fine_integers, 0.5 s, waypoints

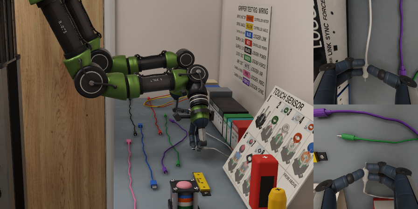R 575 -195 35, -1 0 -100, -12 99 0, 4, tips 0 -11 128, 12 10 130, -12 10 130. L 604 257 43, 44 3 -90, -90 -4 -44, 4, tips 0 11 126, 12 -10 129, -12 -11 130. Base. Camera 377 -1596 527, 4 97 -23, 100 -4 1
57519,-19472,3513,1897,-31293,-45,411,0,-1142,12758,1152,962,13017,-1152,998,12969,60431,25682,4253,-20034,19208,-4363,416,0,1091,12587,1151,-972,12950,-1151,-1100,12988,0,0,0

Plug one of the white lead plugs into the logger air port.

57781,-20302,2973,12427,-28879,11,0,0,-412,12338,1152,258,12615,-1152,374,12586,59544,29279,4224,-19819,19194,-4025,0,0,314,12167,1151,-148,12494,-1152,-211,12538,-6,4,0
